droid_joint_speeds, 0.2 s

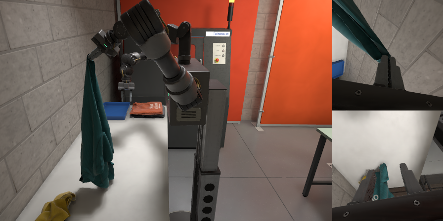R joints 116 73 -117 126 -64 18 53, 393 -357 392, 2 40 -92, -100 -3 -3, 46. L joints 149 33 -92 126 -69 4 103, 478 115 770, 76 -32 -57, 63 14 76, 2. Torso joints 945. Base. Camera 221 1132 934, -7 -92 -39, -100 7 1

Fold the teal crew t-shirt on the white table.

[-0.01, 0.12, 0.02, -0.04, 0.00, 0.04, 0.15, 0.58, 0.06, 0.01, 0.08, -0.12, 0.02, -0.04, -0.19, 1.00, 0.000, 0.000, 0.000, 0.00]
